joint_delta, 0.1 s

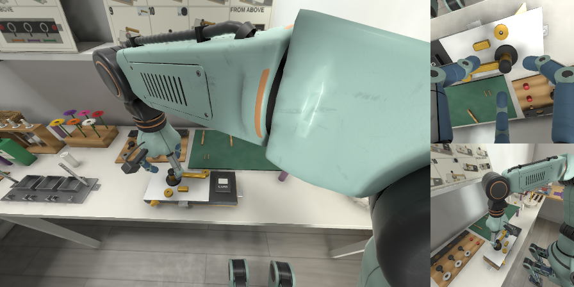R joints -54 9 82 -12 81 9, 338 354 135, 1 -1 -100, 70 71 0, 65, tips 0 -42 146, 34 20 146, -35 20 146. Torso joints 22. Base. Head 3 45. Camera 104 214 468, 70 3 -71, 5 -100 0

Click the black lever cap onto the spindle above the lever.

R502453537501509496508t500497500i505503500m496503500 B500500500
